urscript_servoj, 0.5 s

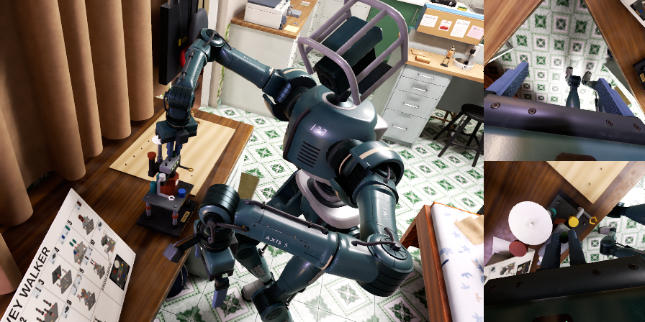R joints 114 31 -109 99 104 -88 141, 462 -147 262, 3 -16 -99, -98 -22 0, 14. L joints 105 54 -94 89 99 -99 36, 496 310 291, 0 0 -100, 0 -100 0, 110. Torso joints 375. Base. Camera 672 685 930, -37 -69 -62, -92 37 15
servoj([1.9974, 0.5362, -1.9098, 1.7292, 1.8158, -1.5397, 2.4648]) # right
rq_move(223) # right
servoj([1.8337, 0.9345, -1.6332, 1.5507, 1.7253, -1.7232, 0.6244]) # left
rq_move(0) # left
set_torso([0.375])
set_base([0.000, 0.000, 0.0000])

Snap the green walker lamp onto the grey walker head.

servoj([2.0018, 0.5387, -1.9036, 1.7304, 1.8195, -1.5444, 2.4647]) # right
rq_move(254) # right
servoj([1.8346, 0.9351, -1.6329, 1.5516, 1.7256, -1.7234, 0.6247]) # left
